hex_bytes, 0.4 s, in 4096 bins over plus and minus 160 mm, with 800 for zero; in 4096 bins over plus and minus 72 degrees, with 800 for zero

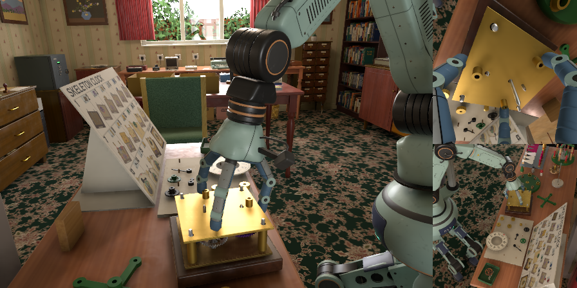R 12 272 464, -20 98 -5, -96 -21 -21, 116, tips 0 -65 148, 58 31 147, -58 32 147. Base. Camera 360, -1 33 94, 100 2 0

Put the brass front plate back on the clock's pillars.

80080483280080080047180073E7FE95289D8086A2893807800800800
